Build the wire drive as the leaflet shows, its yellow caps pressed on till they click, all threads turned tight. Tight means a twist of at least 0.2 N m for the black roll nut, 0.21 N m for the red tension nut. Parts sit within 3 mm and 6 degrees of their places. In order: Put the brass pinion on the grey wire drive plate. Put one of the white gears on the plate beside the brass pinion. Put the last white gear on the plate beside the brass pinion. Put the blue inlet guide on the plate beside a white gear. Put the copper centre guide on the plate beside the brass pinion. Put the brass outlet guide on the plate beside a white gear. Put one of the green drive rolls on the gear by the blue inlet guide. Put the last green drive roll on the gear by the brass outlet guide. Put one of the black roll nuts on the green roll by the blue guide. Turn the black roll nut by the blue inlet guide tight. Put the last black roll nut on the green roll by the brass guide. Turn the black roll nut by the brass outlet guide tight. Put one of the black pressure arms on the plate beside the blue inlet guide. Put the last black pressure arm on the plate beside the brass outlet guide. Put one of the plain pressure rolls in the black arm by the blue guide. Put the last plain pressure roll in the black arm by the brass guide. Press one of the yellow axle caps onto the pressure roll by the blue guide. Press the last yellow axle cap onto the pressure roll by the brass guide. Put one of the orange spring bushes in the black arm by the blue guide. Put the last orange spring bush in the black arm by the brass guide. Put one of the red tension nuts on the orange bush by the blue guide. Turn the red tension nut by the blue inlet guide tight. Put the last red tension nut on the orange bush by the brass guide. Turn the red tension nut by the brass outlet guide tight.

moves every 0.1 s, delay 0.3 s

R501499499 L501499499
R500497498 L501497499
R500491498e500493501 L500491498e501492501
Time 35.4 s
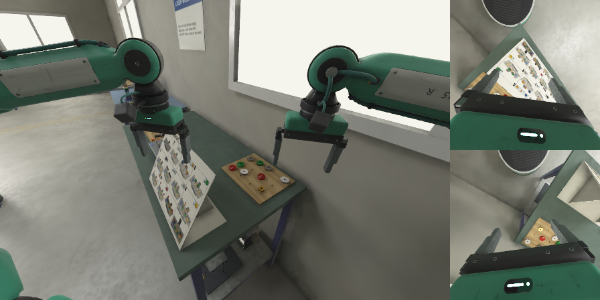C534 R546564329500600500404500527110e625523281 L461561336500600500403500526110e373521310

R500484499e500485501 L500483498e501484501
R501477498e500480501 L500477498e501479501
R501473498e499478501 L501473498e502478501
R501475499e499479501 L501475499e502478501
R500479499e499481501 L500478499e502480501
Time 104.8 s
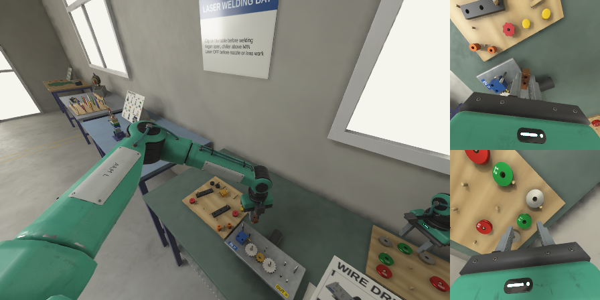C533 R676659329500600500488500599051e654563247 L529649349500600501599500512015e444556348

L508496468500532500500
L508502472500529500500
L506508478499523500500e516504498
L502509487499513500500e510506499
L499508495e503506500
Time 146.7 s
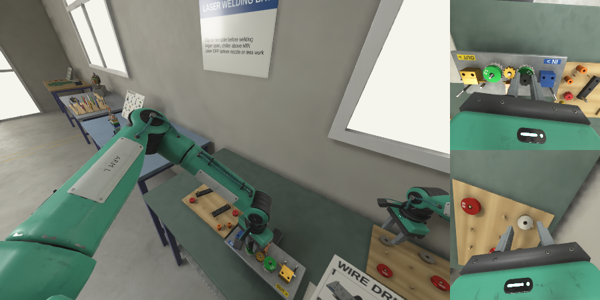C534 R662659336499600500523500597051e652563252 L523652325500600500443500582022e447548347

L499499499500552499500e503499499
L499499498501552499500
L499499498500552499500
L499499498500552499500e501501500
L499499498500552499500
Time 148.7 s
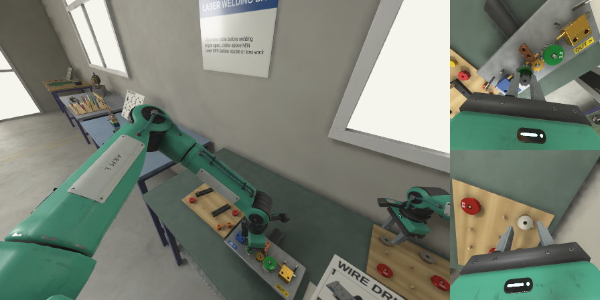C534 R662659336499600500523500597051e652563251 L523652325500600501493501400022e449546346

L499499499500496500500
L499499499500478500500e501499500
L499499499500458500500
L499499499500450500500
L498500499500449500500e501502500
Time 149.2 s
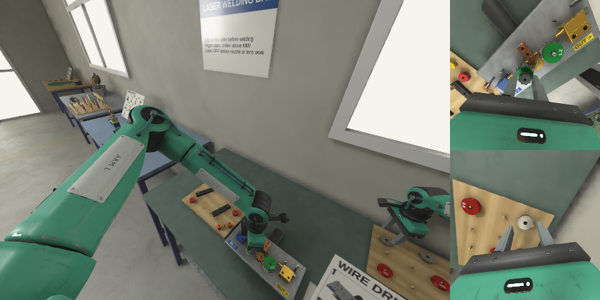C534 R662659336499600500523500597051e652563252 L523652325500600500493500400031e448546346

L499500500500449500500
L499499500500449500500
L499499499500449501500e502500500
L499499499500449501500
L499499499500449500500
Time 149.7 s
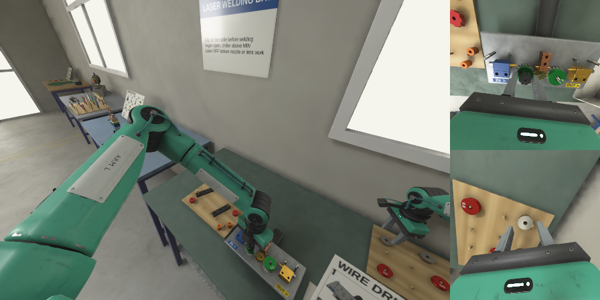C534 R662659336499600500523500597051e652563252 L523652325500600500574500432031e448546346

L498499499500449500500e500502500
L498499499500449500500
L499499499500449500500
L499500499500449500500e502501500
L499499500500449500500
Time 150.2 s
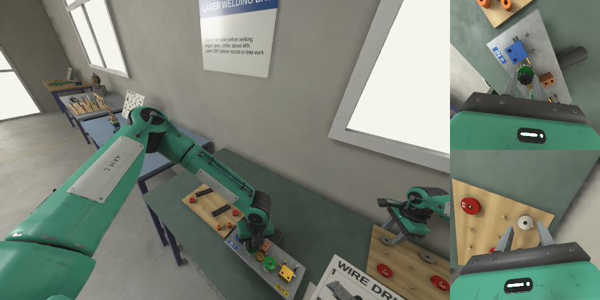C534 R662659336499600500523500597051e652563252 L523652325500600500597500524031e448546346

L499499499500449500500
L499500499499449500500e502504500
L499499499499449500500
L499499500500449500500
L498499499500449501500e502503500
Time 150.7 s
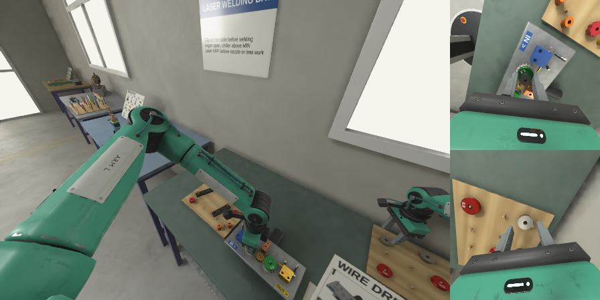C533 R662659336499600500523500597051e652563252 L523652325500600501535499594031e447547347

L498499499500449500500
L499499499500449500500e501501500
L499500499499449500500
L499499499500449500500
L498499499500449500500e501503500
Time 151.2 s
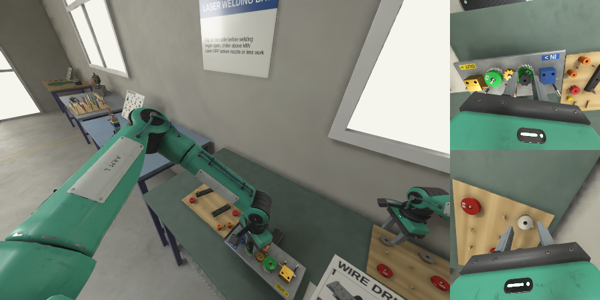C534 R662659336499600500523500597051e652563252 L523652325500600501441500581031e447548347

L498500499500448500500
L499500500500448500500e501501500
L499499500500449500500
L499499499500453500500
L499499499500471500500
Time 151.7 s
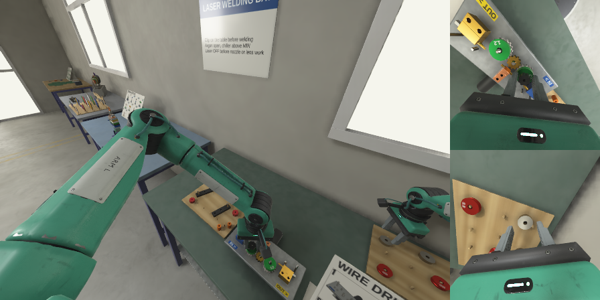C534 R662659336499600500523500597051e652563252 L523653325500600500400500496031e447549347

L499499499500490500500
hold
L499499499500500499482
hold
hold
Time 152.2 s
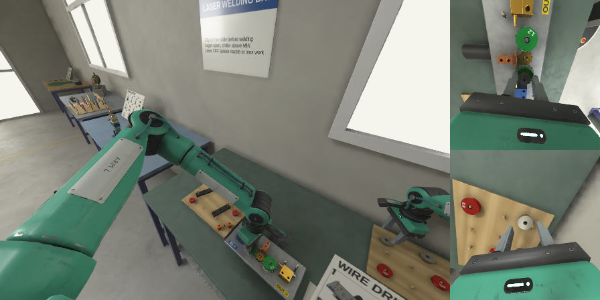C534 R662659336499600500523500597051e652563252 L523652325500600500423500436031e447549347

hold
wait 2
L498499499500522500500e502500500
L498499499500544500500
L498499499500551500500e504498499
L498499499500551500500
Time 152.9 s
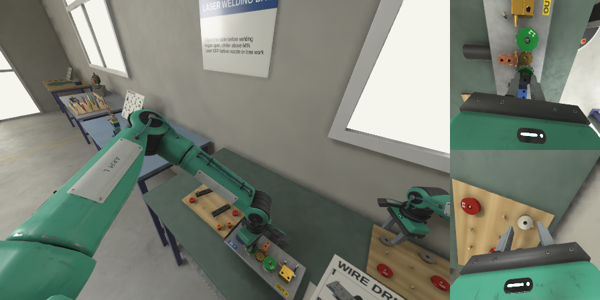C534 R662659336499600500523500597051e652563252 L523652325500600500421500439022e446549347

L498499499501552500500e501499500
L498499499501552499500
L498499499500551499500e501500500
L498499499500551500500
L498499499500551499500e503499499
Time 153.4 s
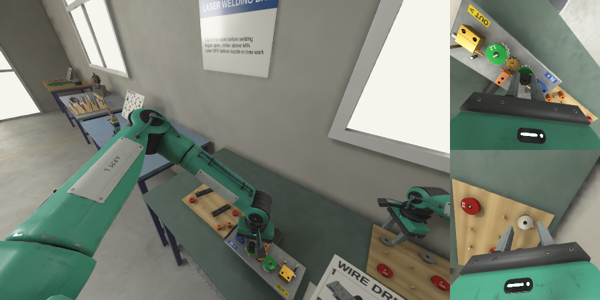C534 R662659336499600500523500597051e652563252 L523652325500600500405500532022e447548347

L498499499500551499500
L498499499500551499500
R498498499 L498499499500551499500e501501500
L498499499500551499500
L498499499501551499500e503499499
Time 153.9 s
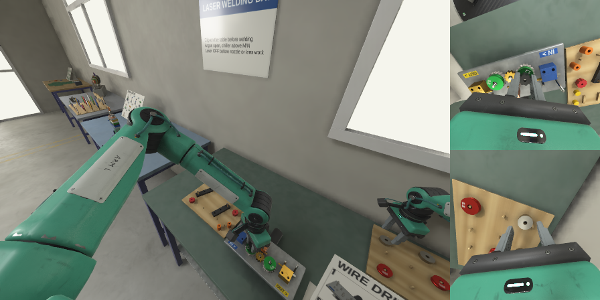C534 R662659336499600500523500597051e652563252 L523652325500600500473500596022e447547347

L498499499501552499500
L498499498500552500500e502500500
L498499498500551500500
L498499498501551499500e501501500
L498499498500551499500
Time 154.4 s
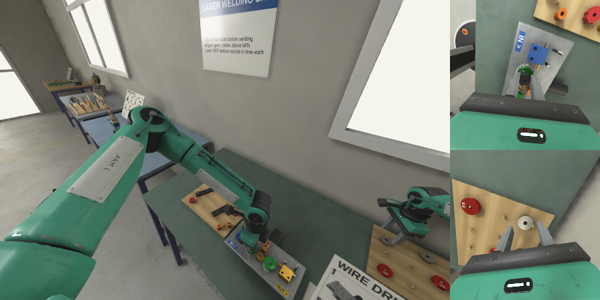C534 R662659336499600500523500597051e652563252 L523652325500600500565500576022e447547346

L498499498500551499500e503499499
L498499498500552499500
L498499498500552499500
L498499498500551499500e501500500
L498499498500551499500
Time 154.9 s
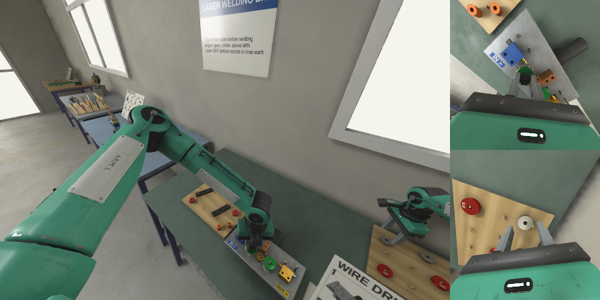C534 R662659336499600500523500597051e652563251 L523652325500600500599500488022e448546346

L498499498500551499500e501501500
L498499498500551499500
L498499498500552499500e500500500
L498499498500548499500
L498499499500529499500
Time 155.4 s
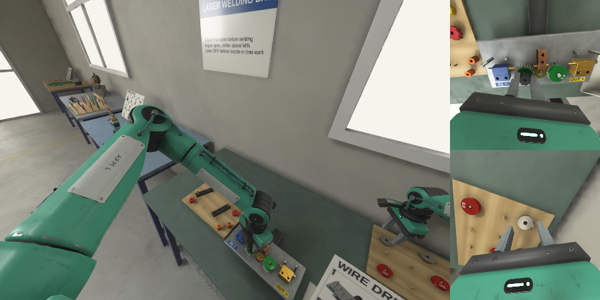C534 R662659336499600500523500597051e652563251 L523653325500600500545500411022e449546346

L498499499500510499510
L498499499500502500509
hold
L499499499
L499499499500496499500
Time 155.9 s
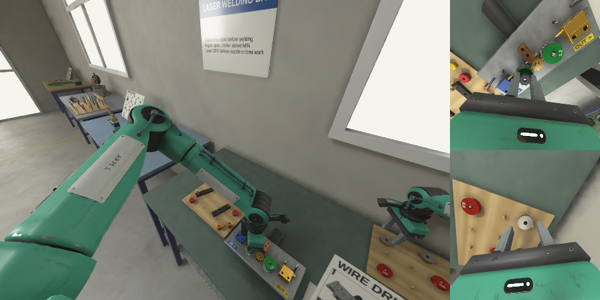C534 R662659336499600500523500597051e652563252 L523652325500600500491500400031e448546346

L499499499500478499500
L499499499500459500500e502502500
L499499499500450500500
L499499500500449500500e501500500
L498500499500449500500
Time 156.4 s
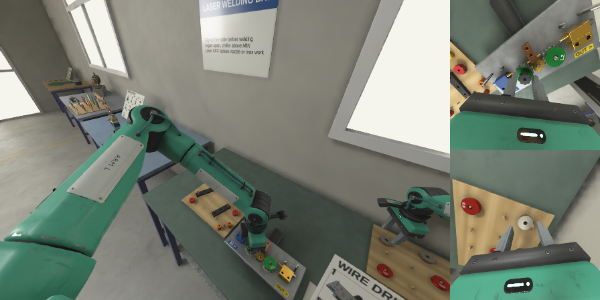C534 R662659336499600500523500597051e652563252 L523652325500600500514500401031e448546346

L499499499500449500500e501501500
L499499499499449500500
L499499500500449500500e501502500
L499500499500448501500
L499499499500448500500e502502500
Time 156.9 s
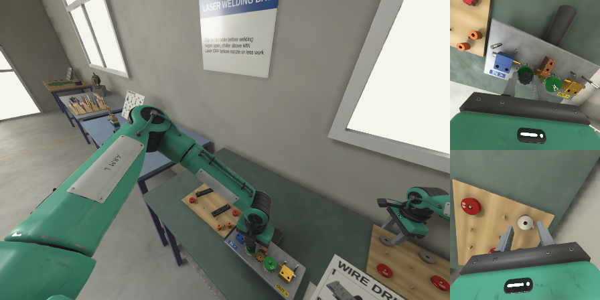C534 R662659336499600500523500597051e652563252 L523652325500600500590500456031e448546346

L499499499500449500500
L498499499500449500500e501502500
L498499499499449500500
L499499500500449500500e501501500
L499499500500449500500
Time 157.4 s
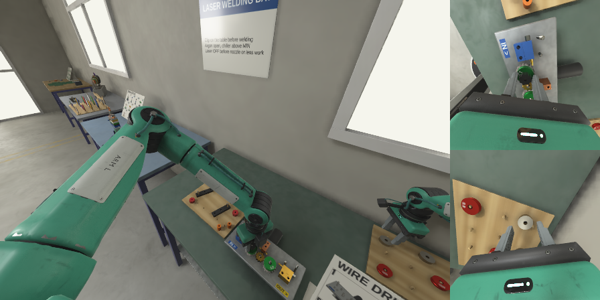C534 R662659336499600500523500597051e652563252 L523653325500600500586500551031e448547346

L499499499500449500500e501502500
L499499499499449500500
L499499499499449500500e501501500
L498500499500449500500
L499499499500449500500
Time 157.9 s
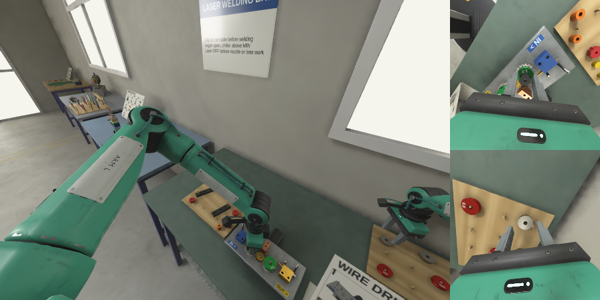C534 R662659336499600500523500597051e652563252 L523652325500600501506499600031e448547347

L499499499500449500500e499505501
L499499500500449500500e502503500
L499500499499449500500
L498500499499449500500e500503500
L498499499500448500500
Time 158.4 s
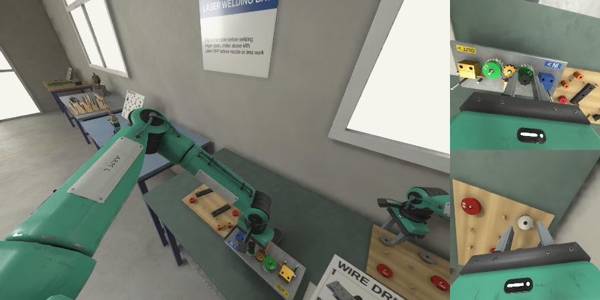C534 R662659336499600500523500597051e652563252 L523652325500600501420500560031e447548347

L499499499500449500500
L499499499500449500500e499503501
L498499500500452500500
L499500499500471500500
L499500499500490500500
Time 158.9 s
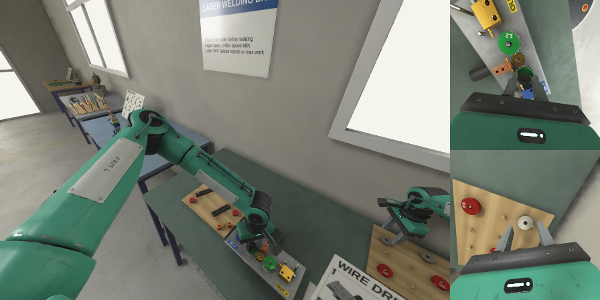C534 R662659336499600500523500597051e652563252 L523652325500600500405500467031e447549347

hold
L499499500500500500482
L499499499
hold
hold
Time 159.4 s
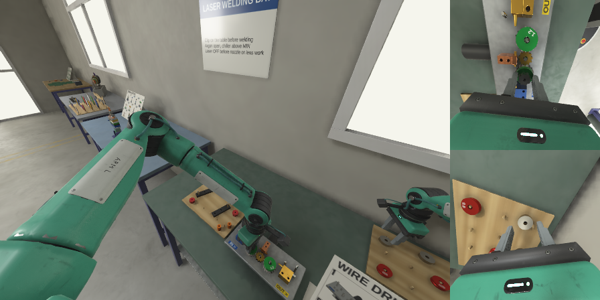C534 R662660336499600500523500597051e652563252 L523653325500600500424500436031e446550347

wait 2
L498499498500522500500e503497499
L498499498500544499500
L498499498500551499500e500500500
L498499498500552500500
L498499498500552500500e502499500
